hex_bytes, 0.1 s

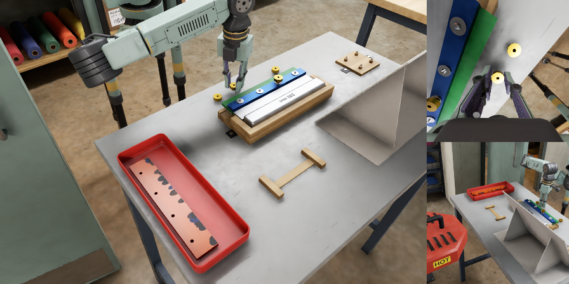R 52 566 773, 1 100 0, -92 1 40, 24. Base. Camera 603, -1 73 69, 100 1 0

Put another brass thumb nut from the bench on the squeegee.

7FF7F97637F48015FBE01800800800
